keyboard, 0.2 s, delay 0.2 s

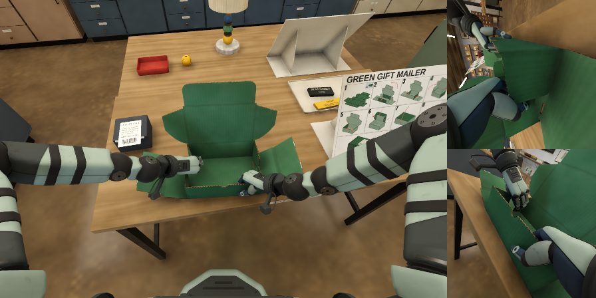R 59 639 288, -35 93 -11, -56 -11 82, 0, tips 24 41 100, 18 49 105, 4 42 102, -10 40 100. L -108 628 381, -3 79 61, -100 -1 -4, 0, tips 14 -39 100, 17 -48 105, 3 -46 103, -10 -45 101. Base. Head 0 54. Camera 665, 0 81 58, 100 0 0

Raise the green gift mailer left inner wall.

L> d1 f1 thumb -1 1 1 middle 0 -1 1 ring 0 3 -1
